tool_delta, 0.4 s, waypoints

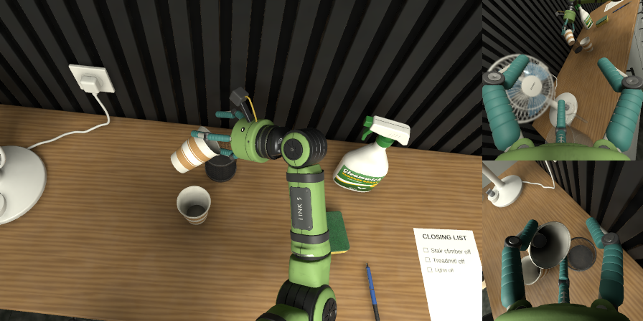R -35 663 403, -73 53 43, 37 -23 90, 78. L -568 537 55, 86 7 50, 48 21 -85, 102. Camera 849, 4 89 45, 100 -4 0

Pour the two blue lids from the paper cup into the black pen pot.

R499501504500502502498 L500500500500500500500
